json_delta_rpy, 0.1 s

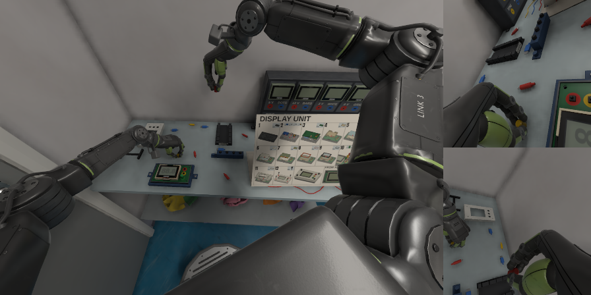R 542 -221 343, 0 1 -100, 92 38 1, 4, tips 15 37 125, 24 53 125, 6 57 126, -10 43 56, -22 42 51. L 583 -29 21, 2 -3 -100, -24 97 -4, 4, tips 15 -36 124, 24 -54 125, 6 -57 125, -10 -40 61, -21 -40 56. Base. Head -25 49. Camera 95 -34 595, 59 -27 -76, -42 -91 0

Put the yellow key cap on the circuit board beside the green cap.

{"right": {"grip": 0.00}, "left": {"position": {"x": -0.1, "y": 0.0, "z": 7.2}, "grip": 0.00}}
